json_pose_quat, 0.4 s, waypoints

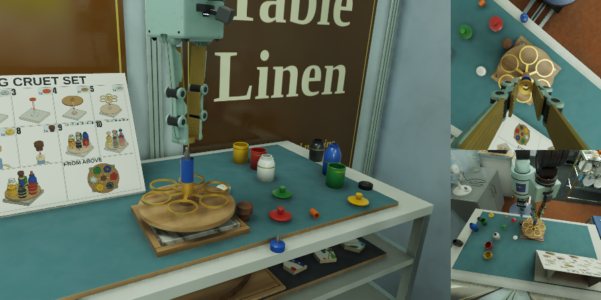R 771 210 208, 0 0 -100, -50 87 0, 28. Camera 174 451 381, 83 -45 -32, -47 -88 3
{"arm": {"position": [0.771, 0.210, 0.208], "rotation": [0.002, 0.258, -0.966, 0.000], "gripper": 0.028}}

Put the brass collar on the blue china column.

{"arm": {"position": [0.771, 0.210, 0.201], "rotation": [0.001, 0.258, -0.966, -0.001], "gripper": 0.025}}
